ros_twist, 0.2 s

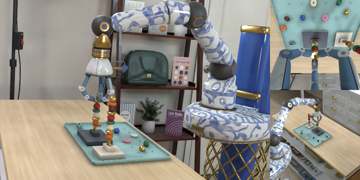R 626 -93 142, -1 -1 -100, 74 67 -1, 19, tips 0 -18 133, 15 8 133, -15 8 133. Camera 1315 866 406, -66 -73 -18, -75 65 9

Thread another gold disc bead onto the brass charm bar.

twist: {linear: {x: 0.000, y: 0.001, z: -0.015}, angular: {x: 0.00, y: 0.00, z: 0.00}}
gripper: {position: 0.004}
thumb: {thumb_x: 0.000, thumb_y: 0.000, thumb_z: 0.000}
index: {index_x: 0.000, index_y: 0.000, index_z: 0.000}
middle: {middle_x: 0.000, middle_y: 0.000, middle_z: 0.000}
